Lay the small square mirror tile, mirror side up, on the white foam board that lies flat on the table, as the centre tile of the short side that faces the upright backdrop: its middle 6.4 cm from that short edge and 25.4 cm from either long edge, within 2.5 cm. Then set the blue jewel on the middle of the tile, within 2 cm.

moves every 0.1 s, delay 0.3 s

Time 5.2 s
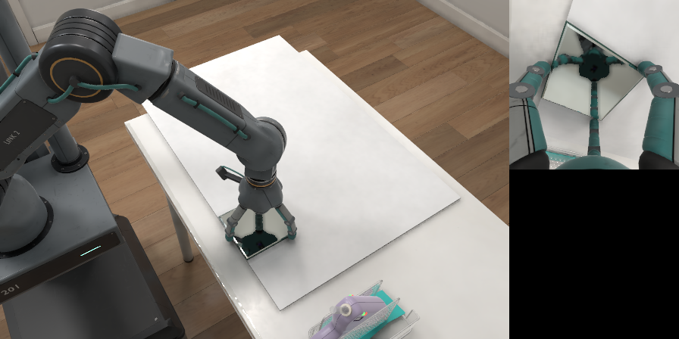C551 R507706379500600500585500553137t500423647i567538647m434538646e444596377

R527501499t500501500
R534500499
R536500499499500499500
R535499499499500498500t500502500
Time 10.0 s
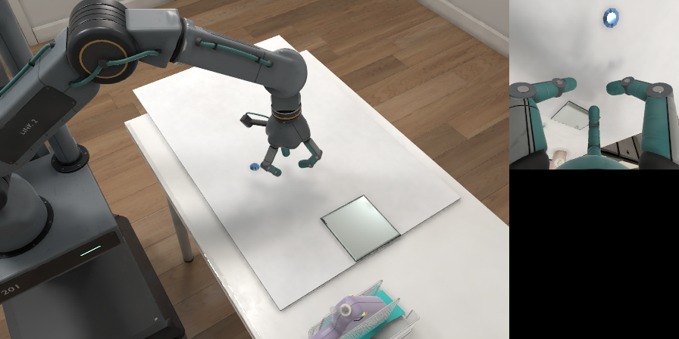C551 R522692408509600496574497568045t500465637i524514633m476514633e446600393

R472511519502497504500t500496501i500499500m500500501
R480514513502498503500t500500497i503502502m497502502
R488515508501499502500t500502497
R494513503i503502501
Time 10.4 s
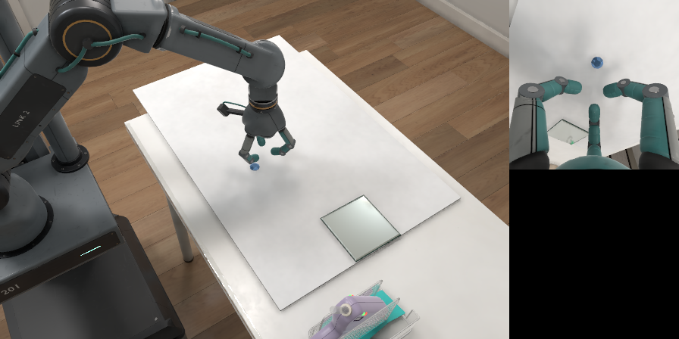C551 R508693417502600499571499571030t500472636i518510630m483510630e440595396

R498509500
R499506499t500501500m499500500
R499503499
hold
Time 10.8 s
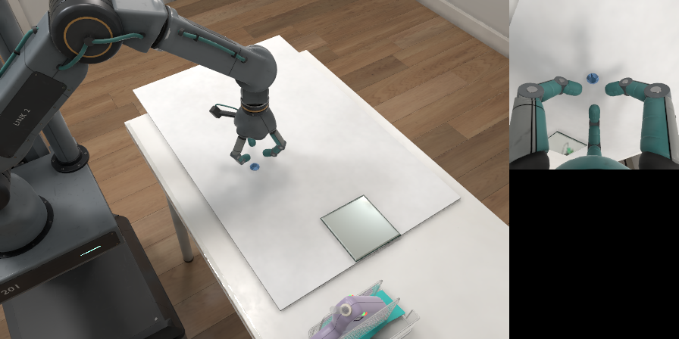C551 R504698420500600500570500572037t500473632i523513633m478513633e440595398

hold
hold
R499507500
R499515499
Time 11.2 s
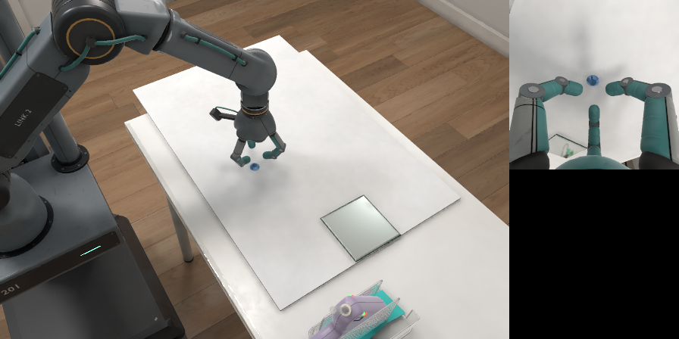C551 R504700420500600500570500572037t500473633i523513633m477513633e440596399

R499523499
R499524499
R499520499
R499514499
hold
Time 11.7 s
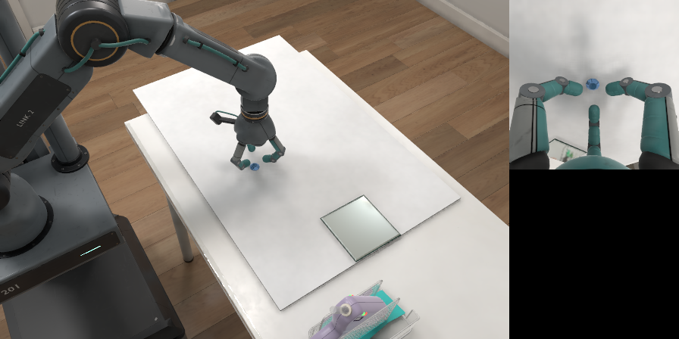C551 R504704420500600500570500572037t500473633i523513633m477513633e442598399

R500503500
hold
hold
hold
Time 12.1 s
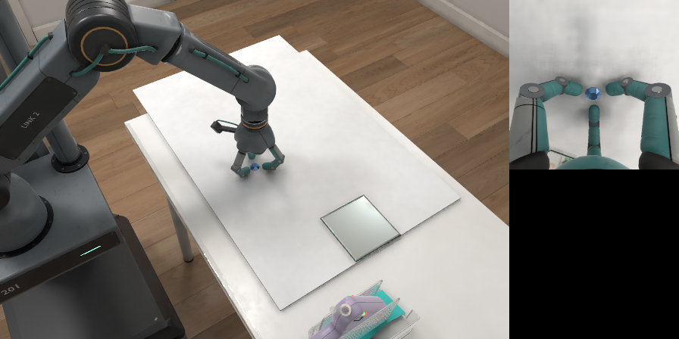C551 R504710420500600500570500572037t500473633i523513633m477513633e444600400

Rt500505500i496498500m504498500
R499499499
Ri496498500m504498500
Rt500503500i496498500m504498500
Rt500503500i496498500m504498500
Rt500503500i496498500m504498500
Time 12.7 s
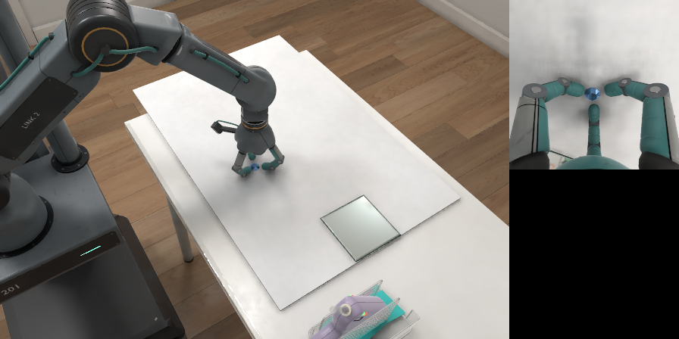C551 R504710420500600500570500572031t500477632i521512632m480512632e444600400

Rt500503500i496497500m504498500
Rt500504500i496497500m504497500
Rt500504500i496497500m504497500
Rt500501499i498499499m502499499
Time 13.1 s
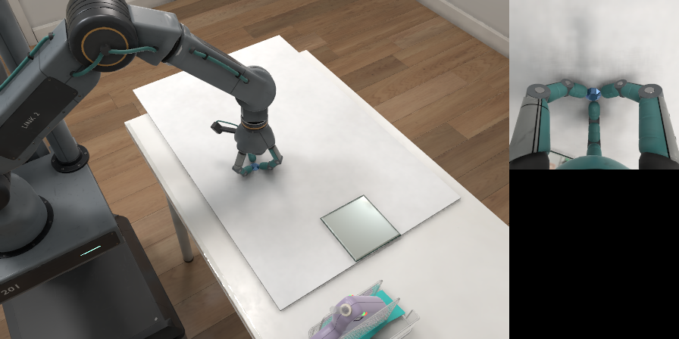C551 R504710420500600500570500572022t500481633i516510632m484509632e444600400

Rt500502497i495497496m505497496
Rt500503497
hold
Rt500503498
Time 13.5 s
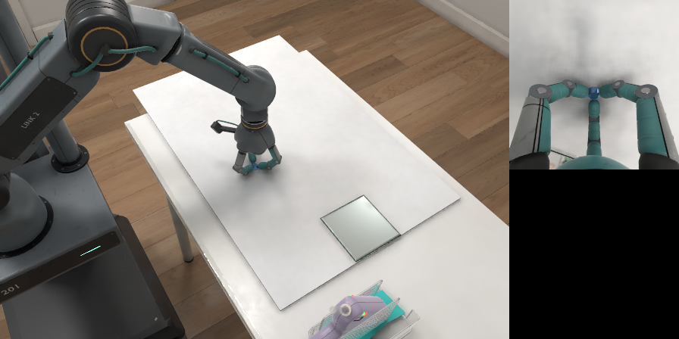C551 R504710420500600500570500572018t500482633i515508633m486508634e444600400

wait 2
R499496500
R500492499
R500484499
R503478497
R511473491500500499500
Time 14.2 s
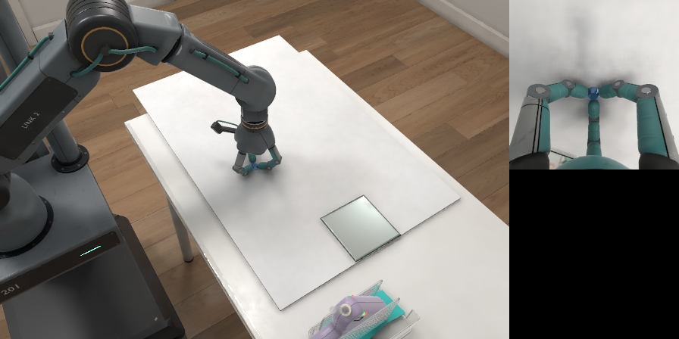C551 R504710420500600500570500572018t500481633i515508633m485508633e444600400

R523472482499500497500
R535478472499500496500
R544487466498500494500
R549495462498500493500
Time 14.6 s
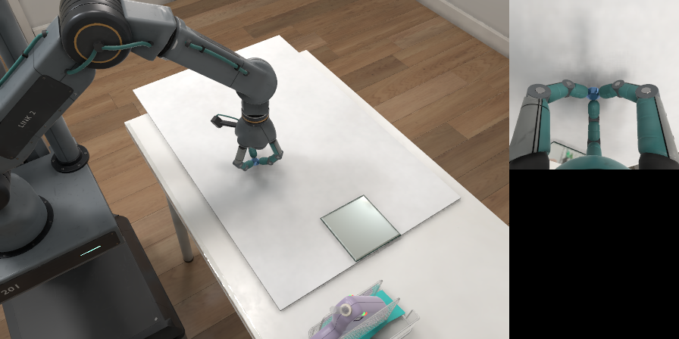C551 R505704419500600500570500572018t500481633i515508633m485508633e442598399

R550498461498500492500
R550498460498500491500
R550498460498500490500
R550498461497500490500
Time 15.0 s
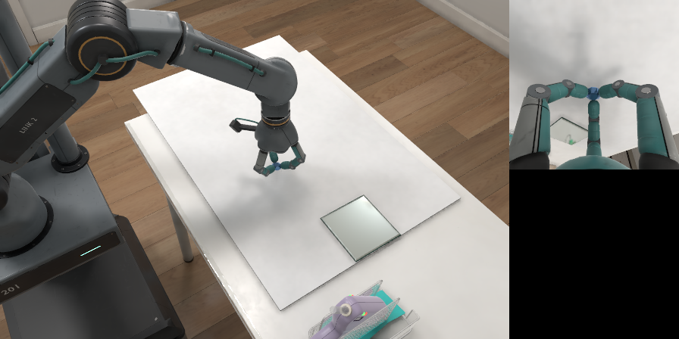C551 R519698409506600498570497572018t500481633i515508633m485508633e446601393

R551498461497500491500
R551499461498500492500
R550500461498500493500
R547506464499500495500
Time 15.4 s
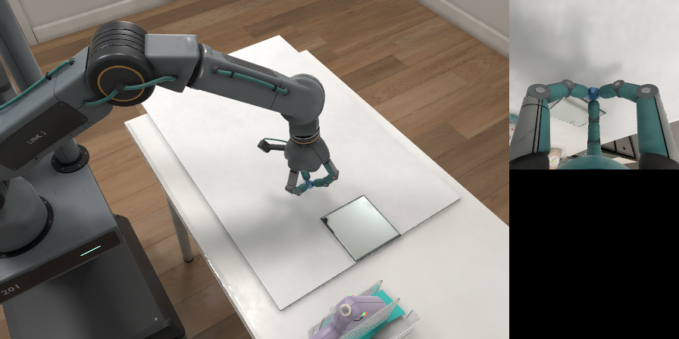C551 R537698396516599496569492572018t500481633i515508633m485508633e453609387

R541513468499500496500
R528521477
R515524488
R506521496
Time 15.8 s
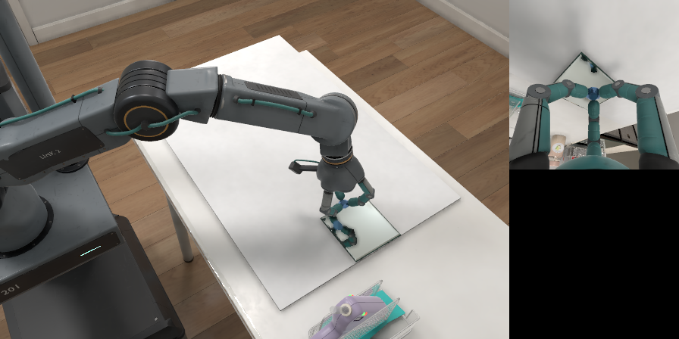C551 R555698383523597494568488572018t500481633i515508633m485508633e462624381

R502515499
R500508500
hold
hold
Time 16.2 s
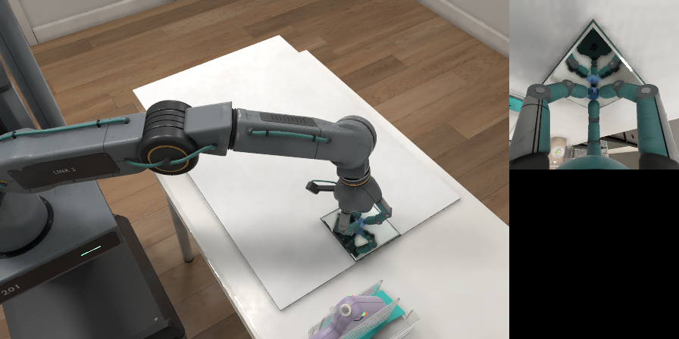C551 R562706377525597494568487572018t500481633i515508633m485508633e468640378

R499499500
hold
Rt500502499i497498498m504499498
R499498500t500501500i499499499m501500499
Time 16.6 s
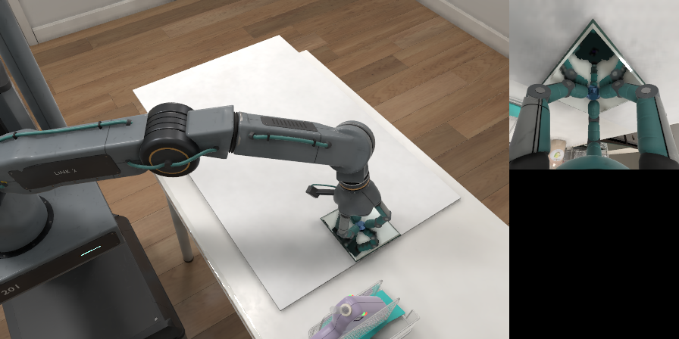C551 R563708377525597494568487572018t500481633i514508633m485508633e468641378

Rt500499500i501501500m499501500
R499497500t500496500i503502500m497502500
R499496499t500494500i505503500m495503500
R499492499t500487501i514508502m486508502
R499487499t500485508i519511511m481511511
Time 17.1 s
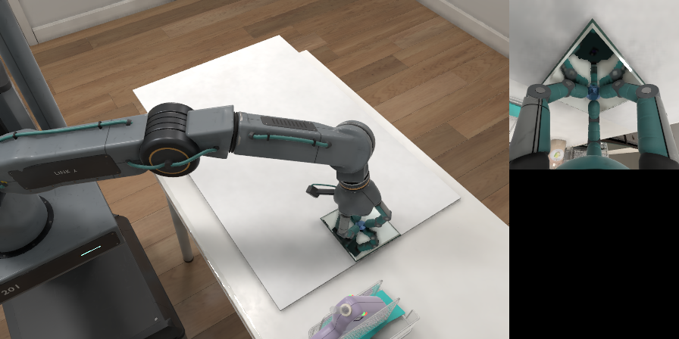C551 R563708377525597494568487572019t500481633i515508633m485508633e468641378

R498479500t500485510
R496470500
R489460500t500495504
R483452500
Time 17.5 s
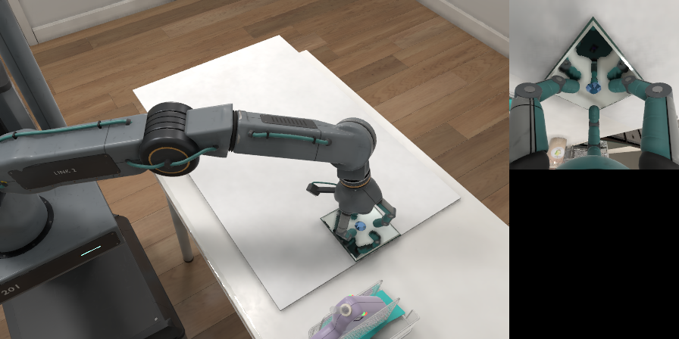C551 R563706377525596494568487572054t500466638i531518640m469518640e468640378

R478451500t500499500
R477455500t500500499
R480465500
R484474500
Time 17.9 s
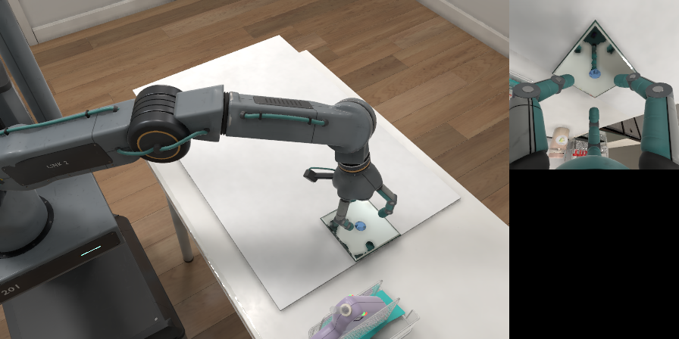C551 R559692377526596494568487572067t500459644i536520644m464520644e465631378

R491485499
hold
R498498499
hold
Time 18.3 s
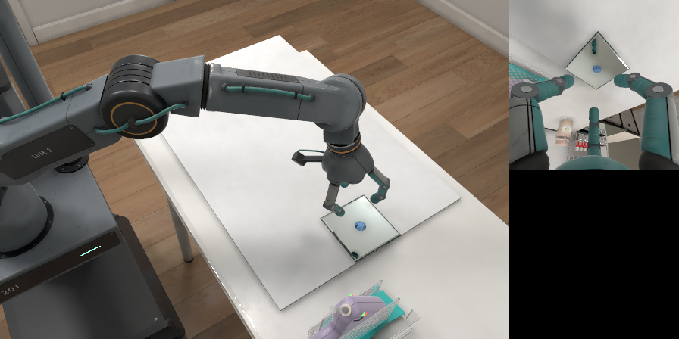C551 R553681377526596494568487572066t500459643i536520644m464521644e459616378

hold
hold
hold
hold
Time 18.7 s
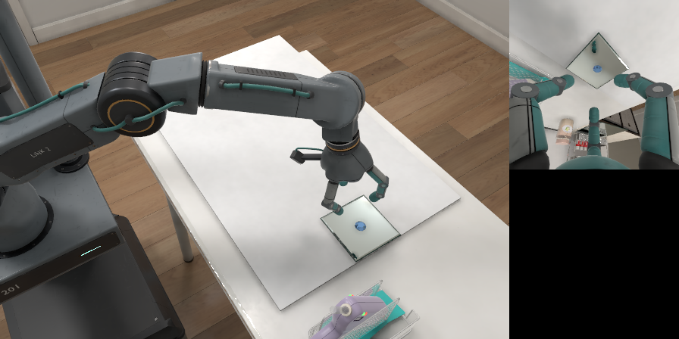C551 R553680377525596494568487572066t500459643i536520644m464521644e458615378

hold
hold
hold
hold
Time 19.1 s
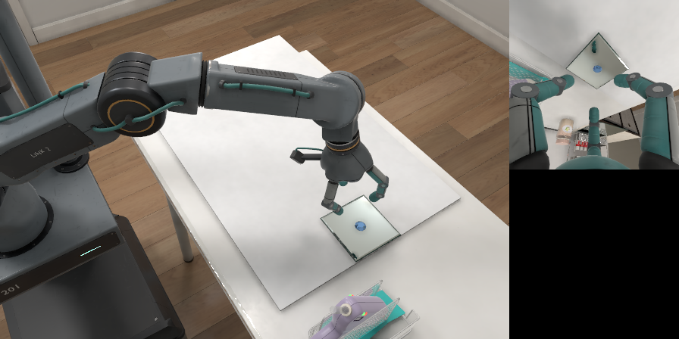C551 R553680377525597494568487572066t500459643i536520644m464521644e458615378

done
